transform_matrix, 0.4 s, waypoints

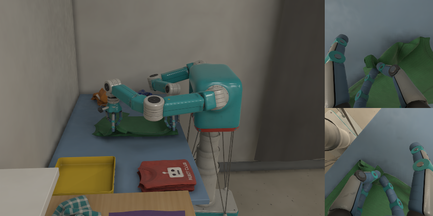R 246 115 62, -2 25 -97, 100 9 0, 1, tips 0 -5 121, 75 0 122, 0 9 123, -28 0 123. L 561 194 106, -1 0 -100, 100 9 -1, 0, tips 0 3 123, 75 0 122, 0 -10 124, -76 0 122. Base. Camera 337 1588 786, -2 -92 -38, -100 1 4
right matrix: -0.087 0.996 -0.019 0.246 0.963 0.089 0.253 0.115 0.254 0.003 -0.967 0.062; gripper: 0.001; thumb: 0.000 -0.005 0.121; index: 0.075 0.000 0.122; middle: 0.000 0.009 0.123; ring: -0.028 0.000 0.123
left matrix: -0.085 0.996 -0.010 0.561 0.996 0.086 0.004 0.194 0.005 -0.009 -1.000 0.106; gripper: 0.000; thumb: 0.000 0.003 0.123; index: 0.075 0.000 0.122; middle: 0.000 -0.010 0.124; ring: -0.076 0.000 0.122
base: 0.000 0.000 0.000

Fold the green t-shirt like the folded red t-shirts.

right matrix: -0.082 0.996 -0.033 0.246 0.909 0.088 0.408 0.110 0.410 0.003 -0.912 0.062; gripper: 0.000; thumb: 0.000 0.002 0.117; index: 0.076 0.000 0.121; middle: 0.000 -0.002 0.116
left matrix: -0.085 0.996 -0.009 0.567 0.996 0.085 0.004 0.156 0.005 -0.009 -1.000 0.103; thumb: 0.000 -0.024 0.101; index: 0.076 0.000 0.122; middle: 0.000 0.028 0.090; ring: -0.077 0.000 0.122
base: 0.000 0.000 -0.001
